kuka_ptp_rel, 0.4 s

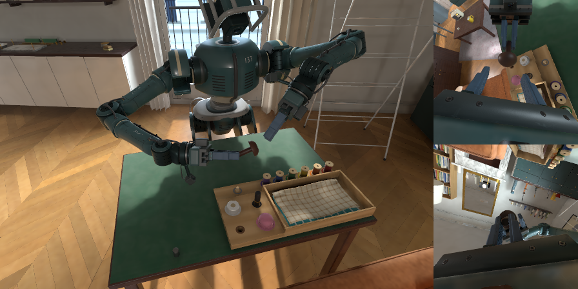R joints 67 57 -72 96 -11 34 58, 539 -116 230, 32 95 1, -82 28 -50, 14. L joints 117 29 -105 90 122 -43 105, 540 -20 281, 29 -66 -69, -67 38 -64, 64. Torso joints 287. Base. Camera 1037 -274 666, -78 16 -61, 23 97 -3

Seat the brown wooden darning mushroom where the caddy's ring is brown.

R: PTP_REL {A1 -0.69, A2 0.00, A3 0.46, A4 0.41, A5 0.94, A6 -0.70, A7 -0.20}
R: GRIP(9.4)
L: PTP_REL {A1 0.04, A2 -1.25, A3 -0.04, A4 -1.25, A5 0.10, A6 -0.19, A7 1.31}
